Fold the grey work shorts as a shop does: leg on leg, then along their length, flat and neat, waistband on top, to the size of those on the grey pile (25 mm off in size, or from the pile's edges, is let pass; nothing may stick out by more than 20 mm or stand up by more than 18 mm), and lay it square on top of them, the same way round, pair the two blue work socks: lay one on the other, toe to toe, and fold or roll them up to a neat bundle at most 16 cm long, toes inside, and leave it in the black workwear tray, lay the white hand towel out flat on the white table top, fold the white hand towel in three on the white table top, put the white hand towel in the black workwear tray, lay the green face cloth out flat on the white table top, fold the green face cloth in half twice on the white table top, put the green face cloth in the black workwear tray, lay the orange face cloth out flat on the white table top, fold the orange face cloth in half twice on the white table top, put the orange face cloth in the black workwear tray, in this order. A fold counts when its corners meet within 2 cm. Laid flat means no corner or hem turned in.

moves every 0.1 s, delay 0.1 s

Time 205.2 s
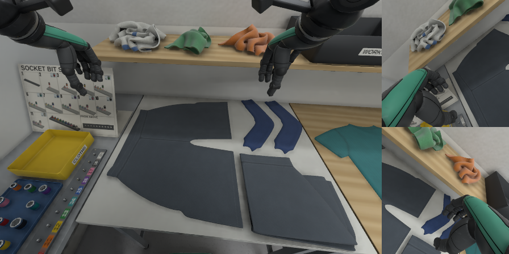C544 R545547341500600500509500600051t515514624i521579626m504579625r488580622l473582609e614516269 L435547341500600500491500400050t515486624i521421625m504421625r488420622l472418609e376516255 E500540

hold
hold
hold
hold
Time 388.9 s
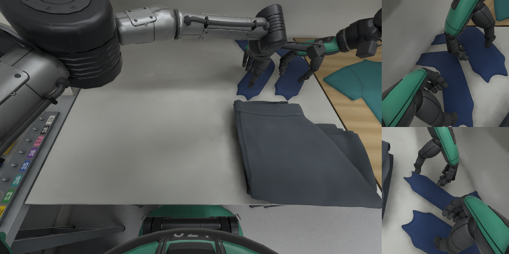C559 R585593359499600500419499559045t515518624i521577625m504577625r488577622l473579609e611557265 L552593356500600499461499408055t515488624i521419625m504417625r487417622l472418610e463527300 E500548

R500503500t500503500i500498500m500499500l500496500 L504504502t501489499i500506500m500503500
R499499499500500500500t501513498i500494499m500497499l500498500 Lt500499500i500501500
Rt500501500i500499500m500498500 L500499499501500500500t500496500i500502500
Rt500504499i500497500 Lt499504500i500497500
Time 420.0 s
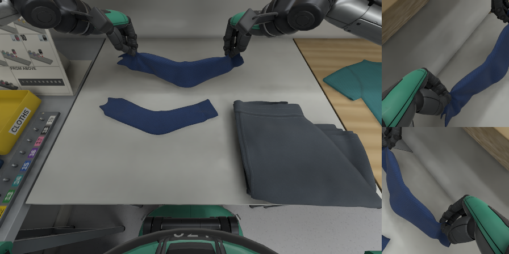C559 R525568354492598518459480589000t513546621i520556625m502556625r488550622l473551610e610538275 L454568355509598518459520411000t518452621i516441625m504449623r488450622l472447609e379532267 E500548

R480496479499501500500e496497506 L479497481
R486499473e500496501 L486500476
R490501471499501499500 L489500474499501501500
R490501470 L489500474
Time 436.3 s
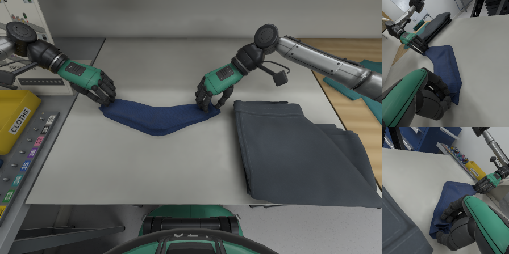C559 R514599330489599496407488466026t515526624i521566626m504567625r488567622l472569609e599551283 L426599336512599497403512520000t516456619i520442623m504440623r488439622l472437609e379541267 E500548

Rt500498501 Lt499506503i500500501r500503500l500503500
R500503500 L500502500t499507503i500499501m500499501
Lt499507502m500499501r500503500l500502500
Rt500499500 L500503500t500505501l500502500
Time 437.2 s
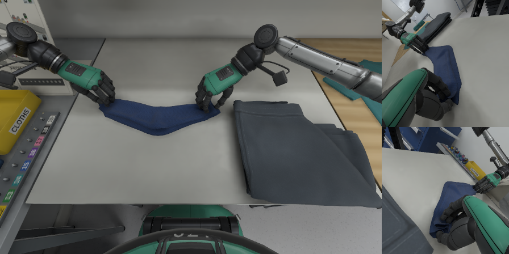C559 R514599331489599497407488466021t515529624i521564626m504566625r488563622l472566609e598552284 L426599336512599497403512520006t516463623i520442624m504441624r488444622l472442609e379541267 E500548

Rt501509497i500494498m500497499r500497500 Lt499509502i501494502m500496502
Rt501515495i499490497m500495498r500496500l500496500 Lt500507502
Rt501513496r500497500l500498500 Lt500506502m500498501
Rt500507498i500495499 Lt500506502
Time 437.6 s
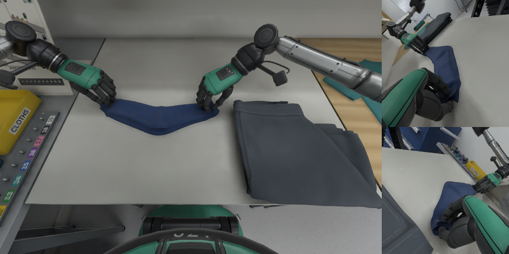C559 R514599331489599497407488466006t516539621i521557623m504562624r488559622l473561609e598552283 L426599336512599497403512520015t515467624i521437626m504438625r488438622l472436609e379541267 E500548

Rt499486504i501508502m500503502r500506500l500506500
Rt499484504i501510502m500505502 Li500501500
Rt499483504
Rt500496501i500503501m500501500 L499503499t499505500i499502499m500501500
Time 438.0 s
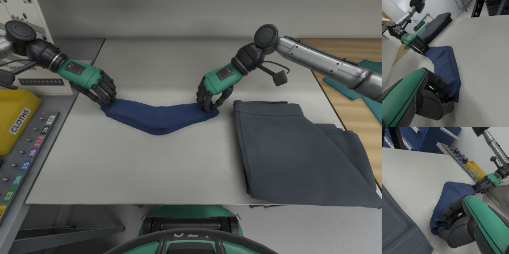C559 R514599331489599497407488466015t515532624i521562625m504563625r488562622l472565610e598552283 L426599336512599497403512520016t515468625i522437626m504437626r488438622l472436609e379541267 E500548

Ri500499500
Ri500498500
Rt500501500
hold
Rt500501500 Lt500504501m500501499
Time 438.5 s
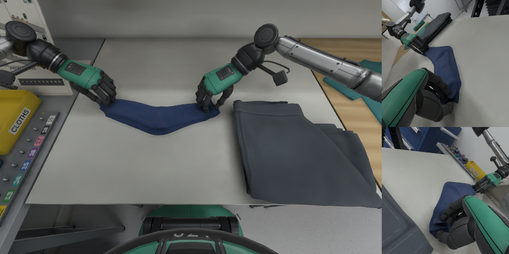C559 R514599331489599497407488466020t515529625i521564626m504564625r488564622l472566609e598551283 L426599336512599498403512520016t515469624i521439625m504438626r488438622l472436609e379541267 E500548

Rt500502500i500497500m500498500r500498500l500498500 Lt500502501m500503500r500502500l500502500
Rt500506500i500494500m500495500r500495500l500495500 Lt500497500i500504500m500505499r500505500l500504500
Rm500495500l500495500 Lt500496500m500505500
Rt500504499i500497499m500499500r500493500l500494500 Lt500495500
Rt501510497i499494498m500497499r500493500l500493500 Lt501494498m500502499r500504500l501504500
R500501500t500501500i500499500m500498500r500500499l501500500 Lt502486495i500506498m500504498r500505500l501505500
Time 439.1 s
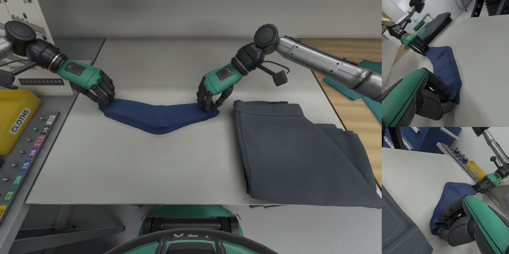C559 R514599331489599497407488466010t515535624i521559626m504560625r488559622l472561610e598552283 L426599336512599498403512520009t514466624i521442625m504442625r488442622l472440609e379541267 E500548

R499502500r500498499l501498500 L500502500t503479491i500511496m500507497
Rt499500501i500497500m500495500r500494500l500494500 Lt504470485i499516493m501510496l500503500
R500501500t500503500i500495500m500495500r500496500l500494500 L500502500t504471484i499517492
Rt500504500i500495500m500495500r500495500l500494499 L500502500m501507497
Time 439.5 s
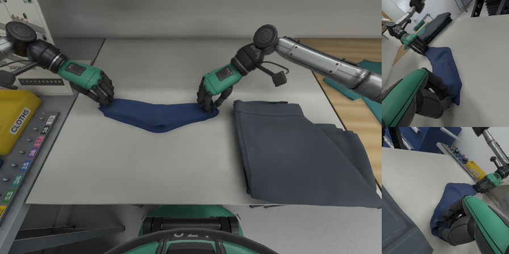C559 R514599331489599497407488466006t515537624i521557625m504558625r487555622l472557610e598552283 L426599336512599497403512520000t516457621i521444624m504447623r488447622l473445609e379541267 E500548

Rt500505500i500495500m500494500r500495500l500495499 Lt505472484i499519492m500508497r500501500l500501500
R501502500t500505500i500494499m500494499
R501503500t500507499i500493498m500498499 L500503500l500501500
Rt501515495i499491497m501495497 Lt507472484i504521491m501509496r500501500l500501500
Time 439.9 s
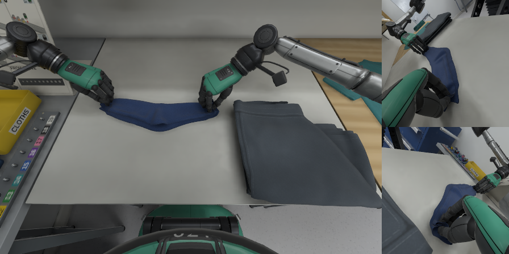C559 R514599331488599497407488466002t515538625i521554626m504554627r487548622l472549609e598552284 L426599336512599497403512520000t513455621i516442625m504447624r488448622l472446609e379541267 E500548

Rt503529487i498484493m501491495
Rt505541478i497477489m501486494 L500502500
Rt505541477i497476488m501487494
Rt505540477 Lr500501500
Rm501488494
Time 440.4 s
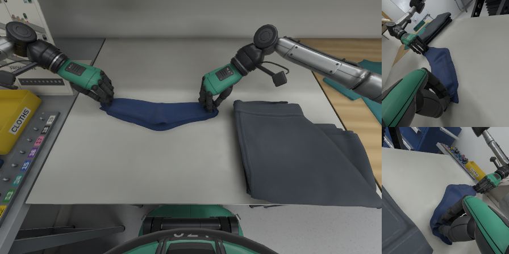C559 R514599331488599497407488466000t515540625i522553626m504553626r487547622l472548609e598552284 L426599336512599498403513520000t513455621i516442625m504447624r488449622l472447609e379541267 E500548

hold
hold
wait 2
L501496500
L502492499
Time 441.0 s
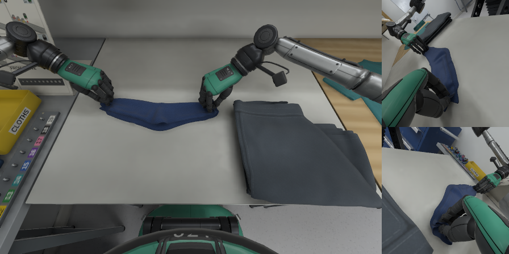C559 R514599331488599497407488466000t515540625i521553626m504553626r487547622l472548609e598552283 L426599336512599497403512520000t513455621i517442625m504447624r488450622l472447609e379541267 E500548

L503489499
L504488499
L504487499
L503488499
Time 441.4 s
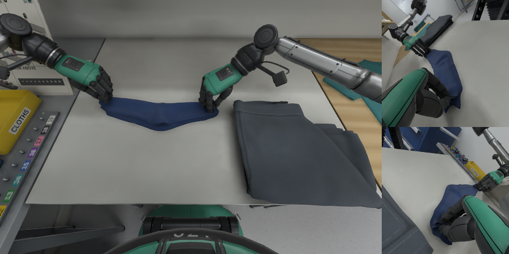C559 R514599330488599497407488466000t515540625i521553626m504553626r487547622l472548609e598552283 L428594335512599497403512520000t513455621i517442625m504447624r488450622l472447609e379540266 E500548

L502493500
hold
hold
L500500500
hold
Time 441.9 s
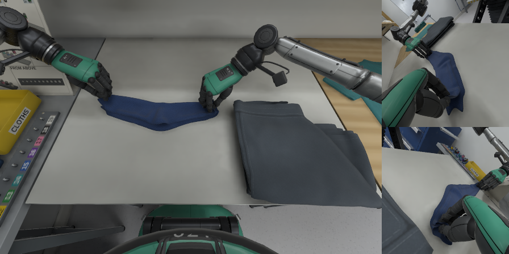C559 R514599330488599497407488466000t515540625i521553626m504553626r487547622l472548609e598552283 L429592335512599497403512520000t513455621i517442625m504447624r488450622l472447609e379539266 E500548

hold
hold
L501501501
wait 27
L505491499500499500500
L511482497500498499500
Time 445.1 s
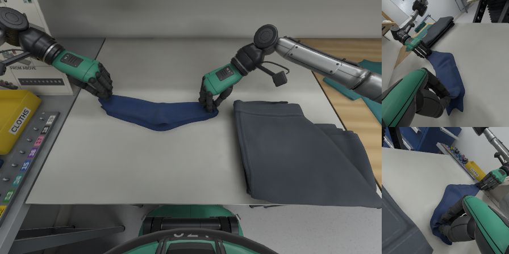C559 R514599330488599497407488466000t515540625i521553626m504553626r487547622l472548609e598552283 L429592335512599497403512520000t513455621i517442625m504447624r488450622l472447609e379539266 E500548

R501502500 L513479496500497499500
L514480496500497499500
L517483496500497499500
L521486495499497498500
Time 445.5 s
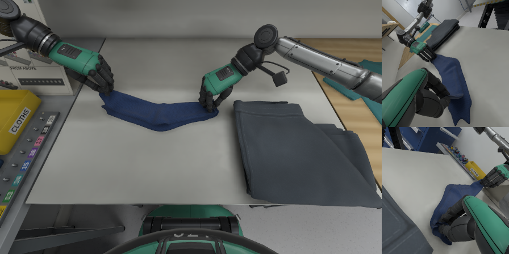C559 R514599330488599497407488466000t515540625i521553626m504553626r487547622l472548609e598552283 L434584334513599498402513516000t513455621i517442625m504447624r488450622l472447609e378537264 E500548

L523487495
L523488494500498499500
L525492495500497499500e500495501
L527497494500496498500
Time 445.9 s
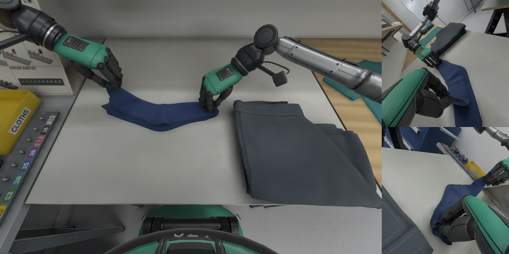C559 R514599330488599497407488466000t515540625i521553626m504553626r487547622l472548609e598552283 L444578331515599498402515513000t513455621i517442625m504447624r488450622l472447609e377537264 E500548

L528500494500497498500
L528501494500497499500l500501500
L527505495500497499500
L526510496500497498500
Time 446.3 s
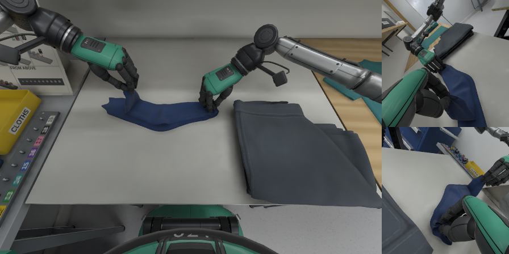C559 R514599330488599497407488466000t515540625i521553626m504553626r487547622l472548609e598552283 L456577329517599498402517508000t513455621i517442625m504447624r488450622l472447609e378536266 E500548

L526513496500497498500t506472484
L525514495
L521514496500498499500
L518515496500497498500
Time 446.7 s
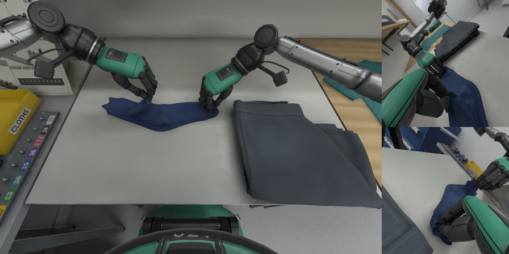C559 R514599330488599497407488466000t515540625i521553626m504553626r487547622l472548609e598552283 L467583327519598499402519504000t514454621i517442625m504447624r488450622l472448609e380539269 E500548

L517516497t506472484i503522490e503503504
L516515497500498499500
L513513498i502523490m501510495
L509513499r500501500
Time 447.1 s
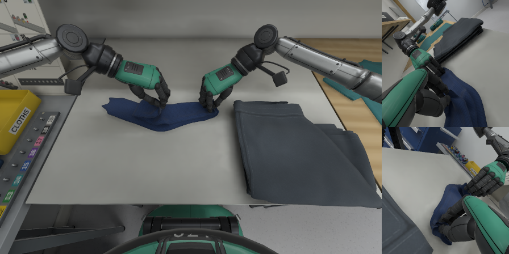C559 R514599331488599497407488466000t515540625i521553626m504553626r487547622l472548609e598552283 L475589326520598499402520500000t516453621i521442626m504446625r488450622l472448609e382541271 E500548

L507512500
L506510499
L504506500
L501502500l500501500
